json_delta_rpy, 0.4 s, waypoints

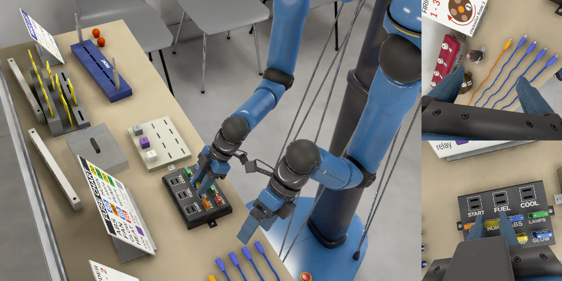R 463 -30 84, 50 -1 -86, -1 -100 0, 28. L 459 271 255, 50 7 -87, -81 -33 -49, 94. Base. Camera 846 779 1216, -32 -61 -72, -89 45 1

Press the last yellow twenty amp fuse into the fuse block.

{"right": {"position": {"x": 0.0, "y": 0.0, "z": -10.0}, "rotation": {"roll": -0.2, "pitch": -0.1, "yaw": 0.3}, "grip": 0.19}, "left": {"position": {"x": 0.1, "y": -0.4, "z": 0.0}}, "base": {"forward": 0.0, "left": -0.1, "turn_left": 0.0}}
